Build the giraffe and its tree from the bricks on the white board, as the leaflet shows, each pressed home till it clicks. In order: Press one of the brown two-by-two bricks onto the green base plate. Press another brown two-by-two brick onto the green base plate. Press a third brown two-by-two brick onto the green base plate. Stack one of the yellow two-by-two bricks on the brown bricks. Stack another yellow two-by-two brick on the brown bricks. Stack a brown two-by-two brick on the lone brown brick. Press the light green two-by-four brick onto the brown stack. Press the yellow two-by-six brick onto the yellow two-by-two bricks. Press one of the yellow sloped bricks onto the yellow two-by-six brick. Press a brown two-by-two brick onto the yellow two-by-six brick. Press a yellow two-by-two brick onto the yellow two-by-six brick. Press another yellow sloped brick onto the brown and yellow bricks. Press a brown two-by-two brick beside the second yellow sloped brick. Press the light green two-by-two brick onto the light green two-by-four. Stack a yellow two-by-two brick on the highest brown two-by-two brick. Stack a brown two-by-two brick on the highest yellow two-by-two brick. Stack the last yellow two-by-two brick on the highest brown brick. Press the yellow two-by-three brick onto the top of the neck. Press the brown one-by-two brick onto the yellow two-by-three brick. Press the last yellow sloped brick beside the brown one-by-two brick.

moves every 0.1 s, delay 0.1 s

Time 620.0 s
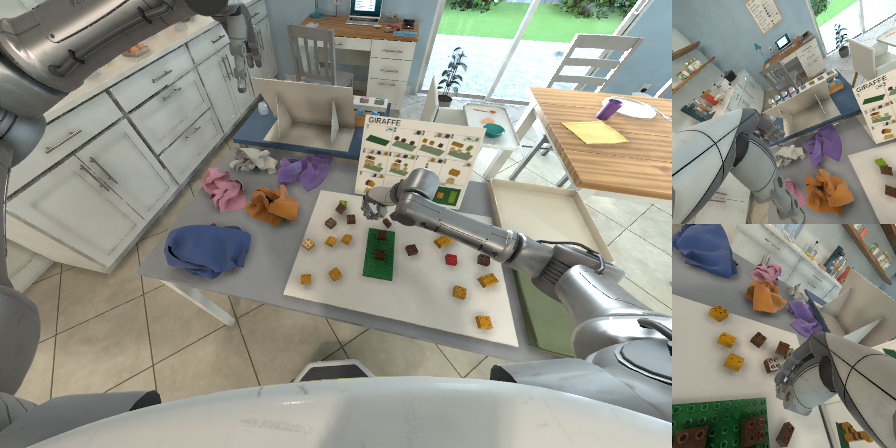C553 R532657374501600502427500569000t519550628i525560633m506558630r489545562e618605295 L456552388500600500506500400103t509510633i525388635m506387635r489387631e389538317

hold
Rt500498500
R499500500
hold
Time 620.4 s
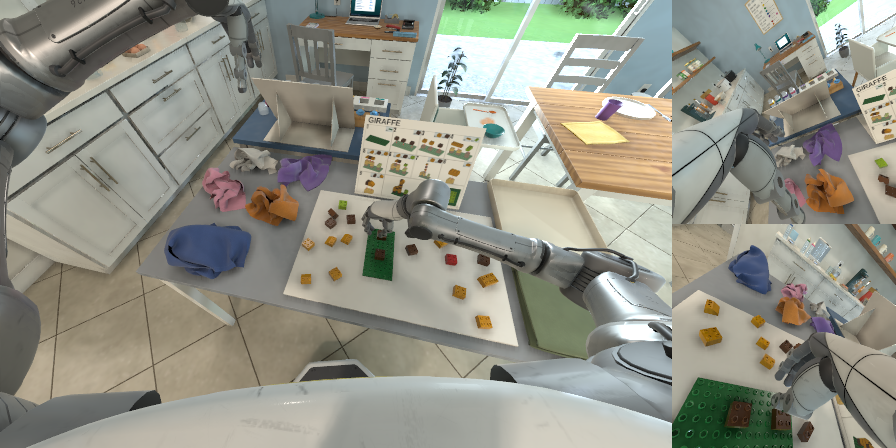C553 R533656358500600501415500552019t516533634i525568636m507568635r489544571e624602292 L456552388500600500506500400103t509510633i525388635m506387635r489387631e389538318

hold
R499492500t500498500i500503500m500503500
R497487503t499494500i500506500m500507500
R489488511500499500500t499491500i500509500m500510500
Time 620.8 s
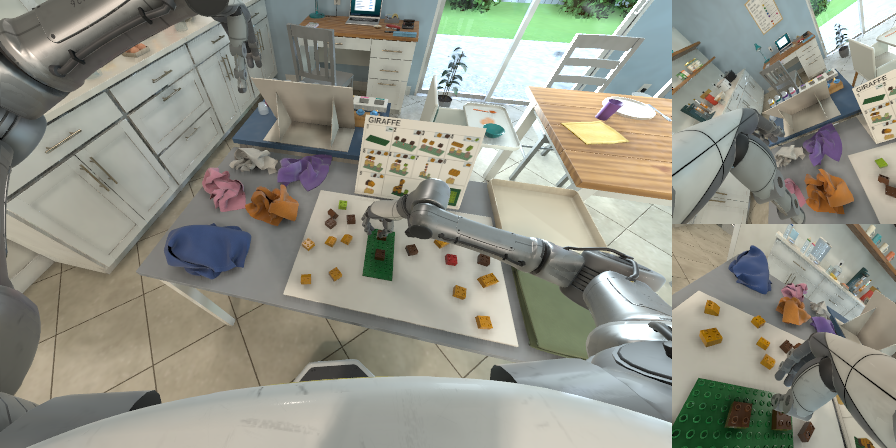C553 R533655358500600500415500552020t516532634i525569636m507569635r489544571e624602292 L456552388500600500506500400103t509510633i525388635m506387635r489387631e389538318

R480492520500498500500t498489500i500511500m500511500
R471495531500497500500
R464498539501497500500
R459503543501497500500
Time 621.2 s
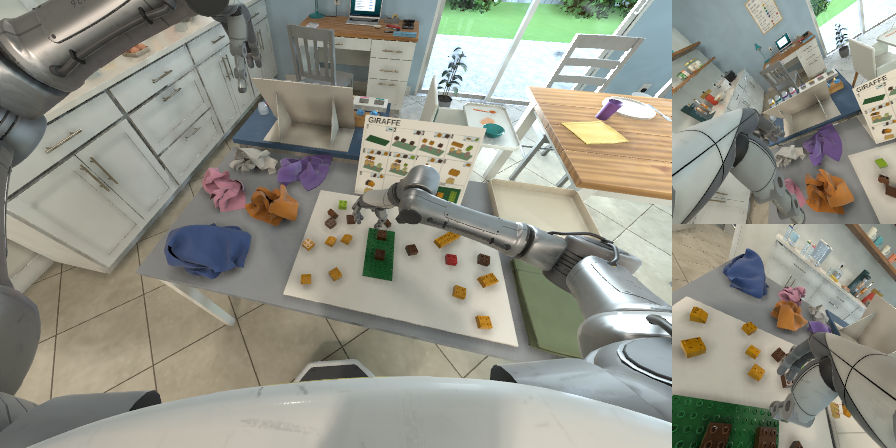C553 R525652367500600500413500550043t514521634i525580636m507581635r489544571e617601301 L456552388500600500506500400103t509510633i525388635m506387635r489387631e389538318

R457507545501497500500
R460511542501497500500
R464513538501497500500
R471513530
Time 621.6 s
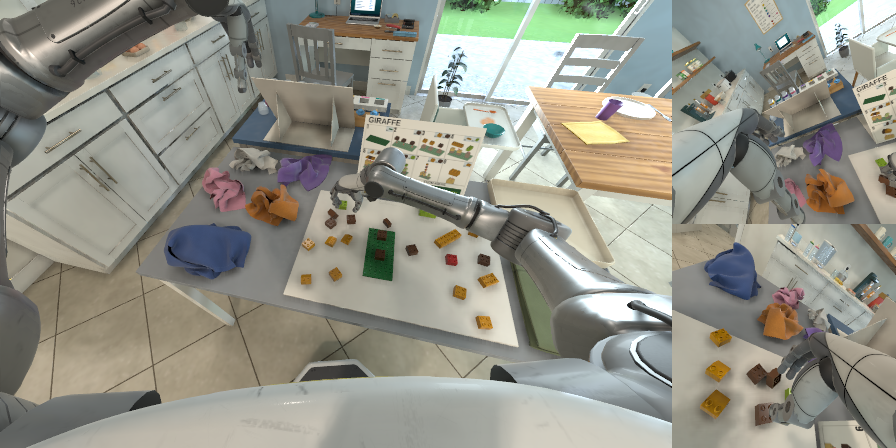C553 R508655386500600499411501546046t514520634i526582636m507582635r489544571e596600316 L456552388500600500506500400103t509510633i525388635m506387635r489387631e389538317

R479511523502499500500
R488511514502499500500
R495511505
R499508501
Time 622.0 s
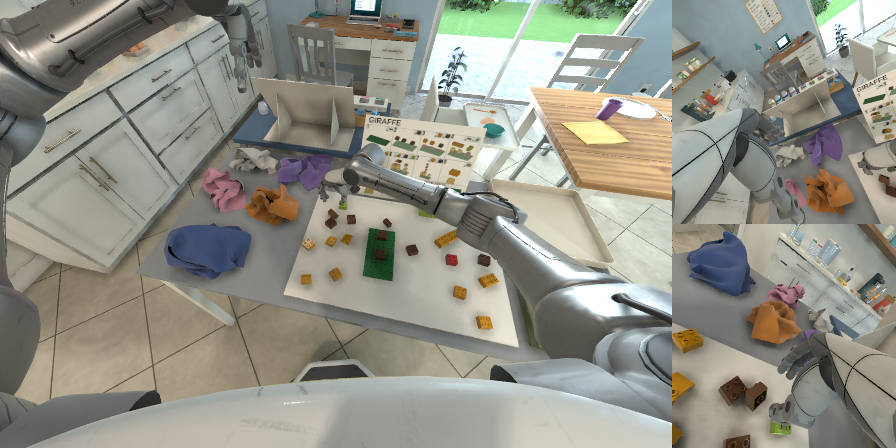C553 R499661396500600499410501543046t514520634i526582636m507582635r489544571e581599323 L456552388500600500506500400103t509510633i525388635m506387635r489387631e389538317

R500504499
hold
hold
hold
